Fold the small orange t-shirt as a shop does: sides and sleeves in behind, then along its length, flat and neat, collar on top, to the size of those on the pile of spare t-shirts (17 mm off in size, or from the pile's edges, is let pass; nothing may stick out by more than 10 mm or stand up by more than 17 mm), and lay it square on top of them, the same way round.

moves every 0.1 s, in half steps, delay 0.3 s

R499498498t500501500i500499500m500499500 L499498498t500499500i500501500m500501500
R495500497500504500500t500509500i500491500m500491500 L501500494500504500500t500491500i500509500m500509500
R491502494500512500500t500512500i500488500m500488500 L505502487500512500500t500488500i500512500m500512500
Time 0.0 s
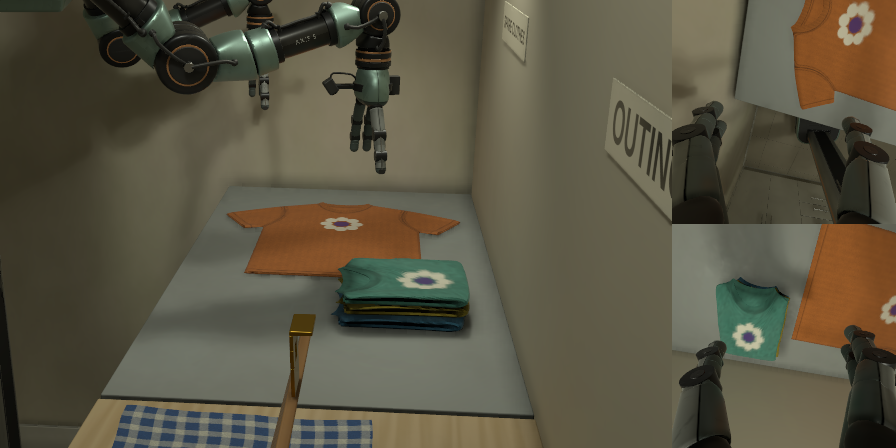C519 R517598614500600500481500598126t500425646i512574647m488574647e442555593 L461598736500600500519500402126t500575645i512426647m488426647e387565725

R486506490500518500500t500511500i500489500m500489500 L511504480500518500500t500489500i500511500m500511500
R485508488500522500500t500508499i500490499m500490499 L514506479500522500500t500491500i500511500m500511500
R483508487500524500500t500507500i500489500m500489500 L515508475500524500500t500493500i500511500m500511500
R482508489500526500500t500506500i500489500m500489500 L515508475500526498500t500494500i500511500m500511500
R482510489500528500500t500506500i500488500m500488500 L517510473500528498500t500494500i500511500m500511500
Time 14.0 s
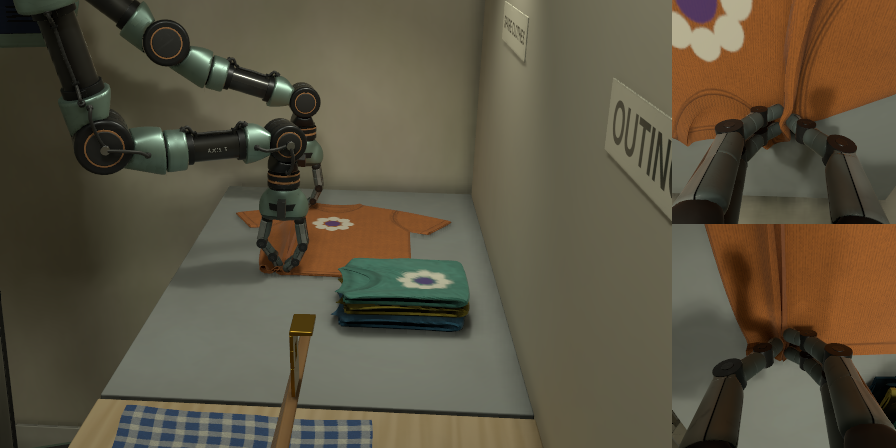C519 R479656634500600500600500494000t500490646i512507647m488507647e404593608 L485656728500600500400500507002t500511646i512492648m488492648e413566716

R496506499t500524487i500483491m500483491 L490506499t500479490i500514492m500515492
Rt500527484i500480489m500480489 L492504500t500471484i500520488m500522488
Rt500526485m500481490
Ri500481490 L494504500m500522489
L494506500
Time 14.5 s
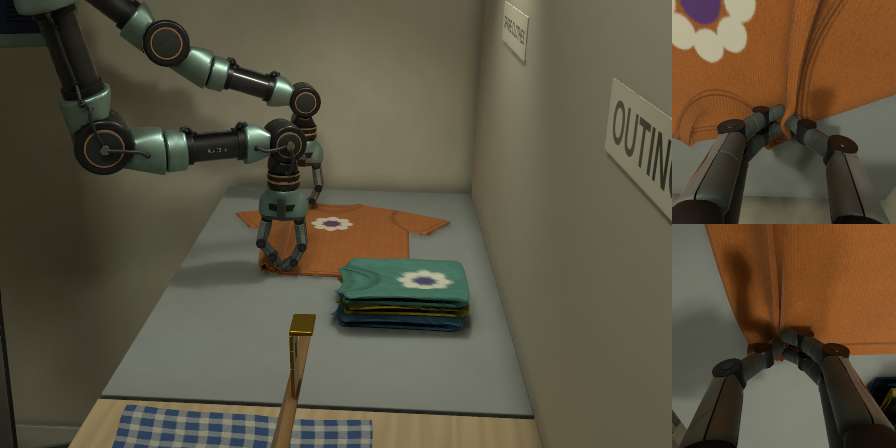C519 R479656634499600500600501494000t500491646i512504647m488505646e404593608 L486656728500600500400500506001t500511646i512494647m488493647e413566716

hold
R498506500
L494504500
hold
hold
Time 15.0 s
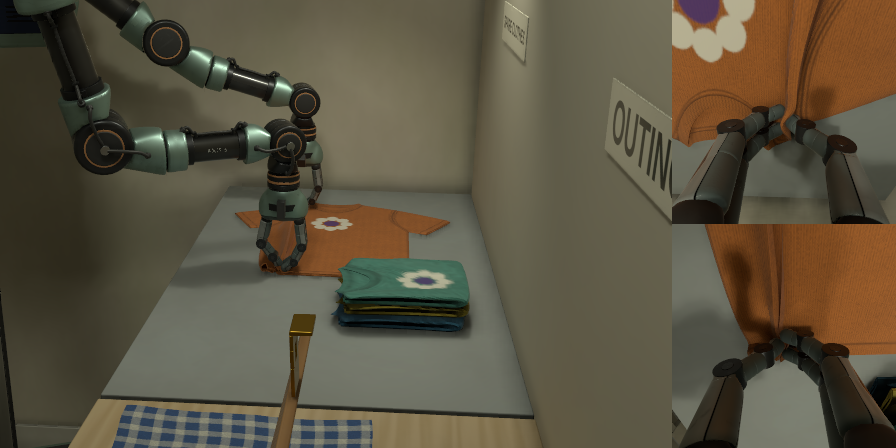C519 R479657634499600500600501494000t500492645i512504646m488505646e404593608 L485656728500600500400500507000t500510646i512494647m488493647e413566716

hold
R498504500 L494506500
hold
hold
L494504500
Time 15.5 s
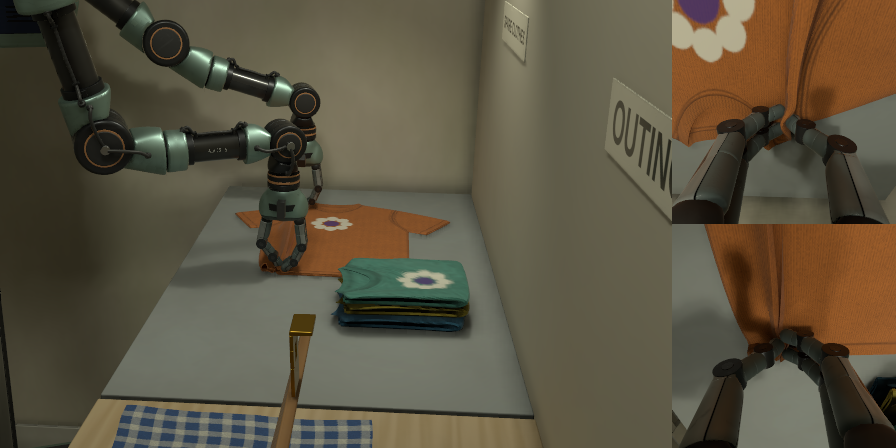C519 R479657634499600500600501494000t500492645i512504646m488505646e404593608 L485656728500600500400500507000t500510646i512494647m488493647e413566716

hold
hold
hold
hold
L494506500
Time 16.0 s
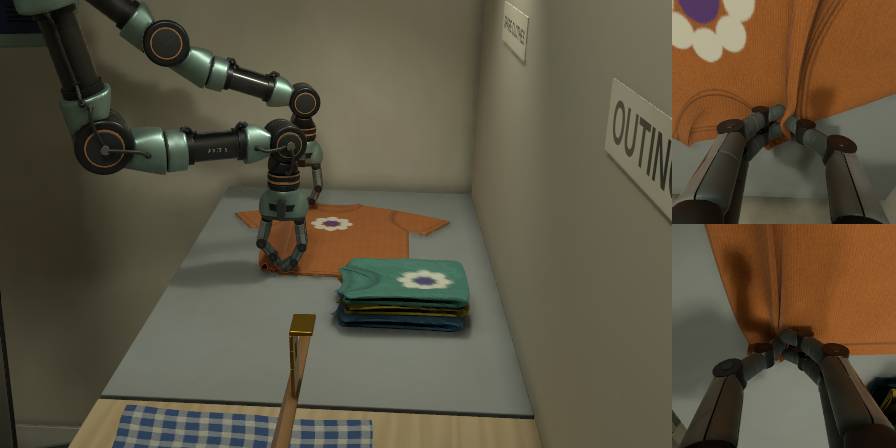C519 R479657634499600500600501494000t500492645i512504646m488505646e405593608 L485656728500600500400500507000t500510646i512494647m488493647e413566716

hold
hold
R499502498 L494502500
R499496498 L496496501
R500492498 L496492501
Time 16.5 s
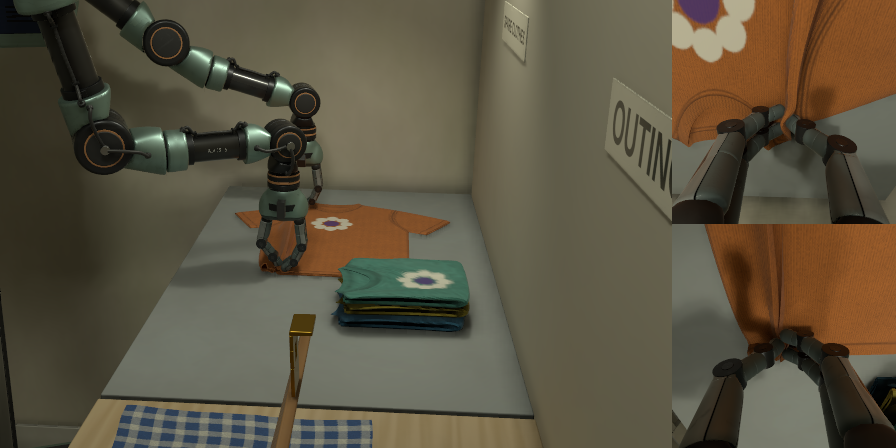C519 R479657634499600500600501494000t500492645i512504646m488505646e404593608 L485656728500600500400500507000t500510646i512494647m488493647e413566716

R500488498 L498486500
R500482498 L499482498
R500480500 L500480498
R502480500 L498480500
R502482500 L500480500
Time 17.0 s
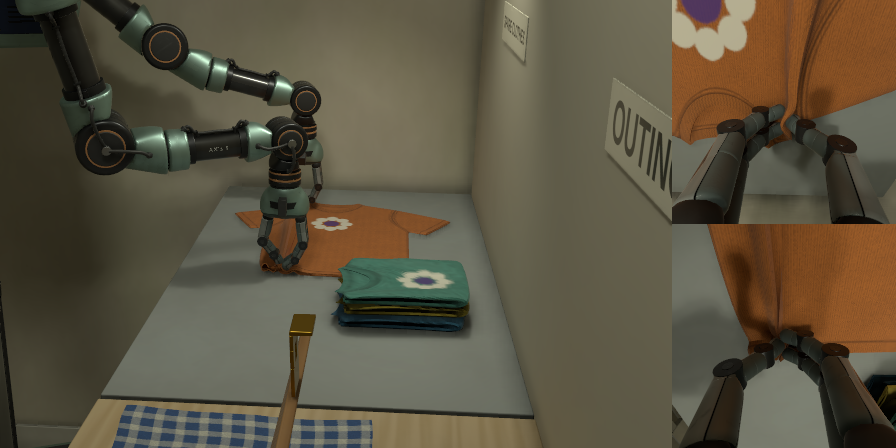C519 R480655634499600500600501494000t500492645i512504646m488505646e404593608 L486655728500600500400500507000t500510646i512494647m488493647e412568716

R502482499 L500480500
R502482499 L500480500
R502482500 L500482500
R500484500 L500484500
R500486500 L500484500
